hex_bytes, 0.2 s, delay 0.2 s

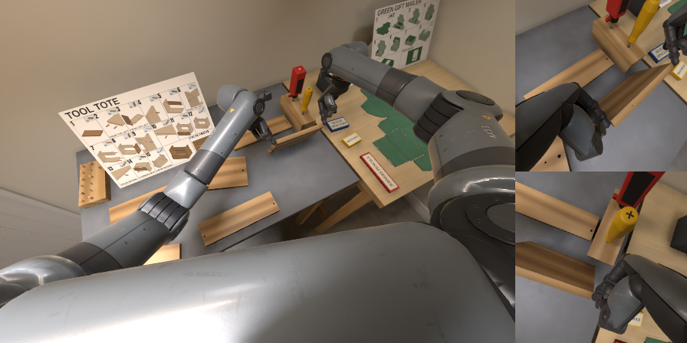R 259 568 513, 5 71 -71, -18 70 69, 0, tips 23 42 81, 23 44 123, 6 44 75, -13 40 67. L 49 574 419, 54 67 -50, 2 -61 -79, 0, tips 23 -44 81, 23 -47 123, 6 -43 75, -13 -40 67. Base. Head -9 62. Camera 699, 0 89 46, 100 0 0

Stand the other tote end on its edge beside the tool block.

7FF79D86E800800800FFF8008008008008118028008008008008008007E1877859800800800FFF8008008008008217F28008008008008008008958007FF800800
